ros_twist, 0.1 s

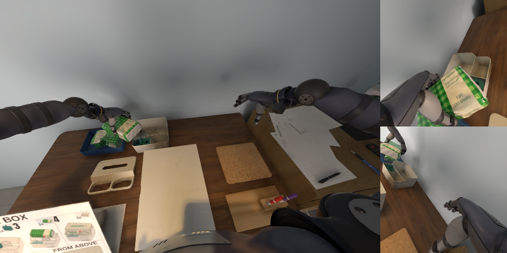R 481 -330 303, 16 7 -98, 89 41 18, 96, tips 15 -12 123, 21 106 124, 4 106 125, -13 107 122, -28 104 102. L 622 244 188, 0 0 -100, -78 63 0, 77, tips 16 6 124, 21 -86 125, 4 -85 125, -13 -88 121, -28 -90 109. Base. Head -11 49. Camera 127 -14 680, 65 -12 -75, -19 -98 0

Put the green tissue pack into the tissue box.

right_twist: {linear: {x: 0.000, y: 0.000, z: 0.000}, angular: {x: 0.00, y: 0.00, z: 0.00}}
right_gripper: {position: 0.096}
right_thumb: {thumb_x: 0.000, thumb_y: 0.000, thumb_z: 0.000}
right_index: {index_x: 0.000, index_y: 0.000, index_z: 0.000}
right_middle: {middle_x: 0.000, middle_y: 0.000, middle_z: 0.000}
right_ring: {ring_x: 0.000, ring_y: 0.000, ring_z: 0.000}
right_little: {little_x: 0.000, little_y: 0.000, little_z: 0.000}
left_twist: {linear: {x: 0.052, y: -0.116, z: -0.019}, angular: {x: -0.05, y: -0.13, z: 0.67}}
left_gripper: {position: 0.062}
left_thumb: {thumb_x: 0.000, thumb_y: 0.000, thumb_z: 0.000}
left_index: {index_x: 0.000, index_y: 0.000, index_z: 0.000}
left_middle: {middle_x: 0.000, middle_y: 0.000, middle_z: 0.000}
left_ring: {ring_x: 0.000, ring_y: 0.000, ring_z: 0.000}
left_little: {little_x: 0.000, little_y: 0.000, little_z: 0.000}
cmd_vel: {linear: {x: 0.000, y: 0.000}, angular: {z: 0.00}}
head: {pan: 0.00, tilt: 0.00}
